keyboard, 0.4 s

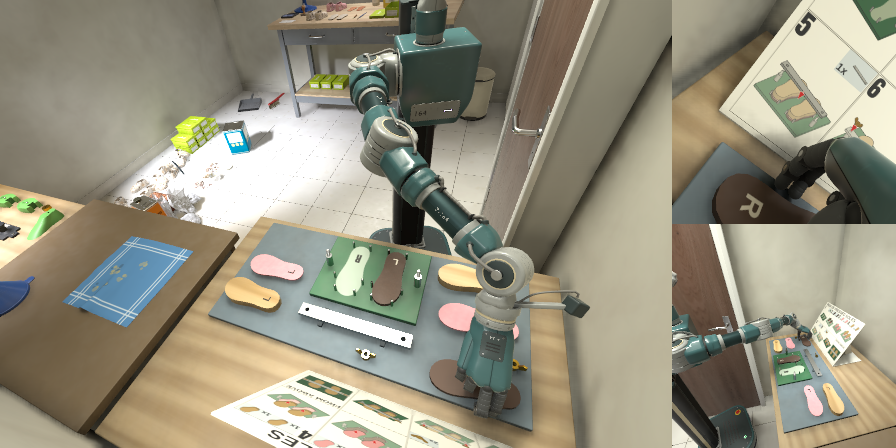R 193 621 194, 0 100 -1, -36 -1 -93, 60, tips 15 9 124, 23 84 126, 7 84 125, -10 41 66, -21 39 59. Base. Camera 647, -8 70 71, 99 12 0

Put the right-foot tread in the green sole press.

> x25 thumb 0 13 0 index 0 -14 -1 middle 0 -13 0
